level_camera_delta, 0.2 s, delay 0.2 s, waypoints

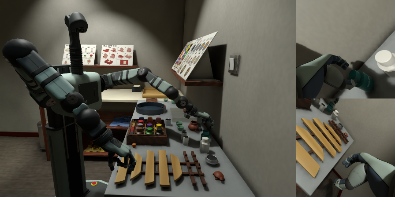R -88 374 512, -1 100 -1, 100 1 -2, 45, tips 13 10 104, 20 68 105, 6 69 106, -8 34 55. L 325 393 890, 26 96 -2, -96 26 3, 40, tips 13 -13 105, 20 -66 105, 6 -65 105, -8 -34 55. Base. Camera 1282, 0 25 97, 100 -1 0

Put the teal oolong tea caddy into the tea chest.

R500500500500500500501t500500500i500500500m500501500r500500500 L500517500500501500492t500497500i500505500m500505500r500500500 B500500500
